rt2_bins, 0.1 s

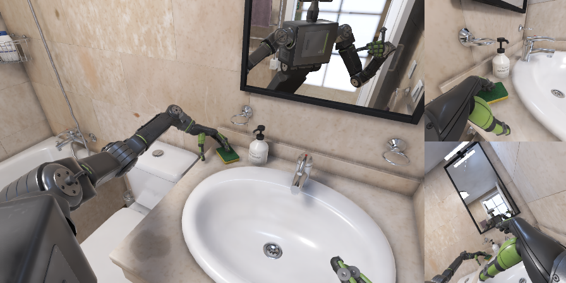R 382 -61 1173, -22 97 -13, 87 25 42, 96, tips 15 -12 123, 21 106 124, 4 106 125, -13 107 122, -28 104 102. L 466 595 902, 17 -56 -81, -99 -11 -13, 90, tips 15 6 124, 21 -100 125, 5 -99 125, -9 -106 120, -28 -99 105. Camera 243 -158 1492, 22 80 -56, 96 -28 -1

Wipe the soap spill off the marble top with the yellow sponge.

0 128 128 128 128 128 128 0 128 128 128 128 128 128 128 128 128 128 128 128 128 128 128 128 127 129 128 128 128 16 128 128 128 128 128 128 128 128 128 129 129 128 128 128 128
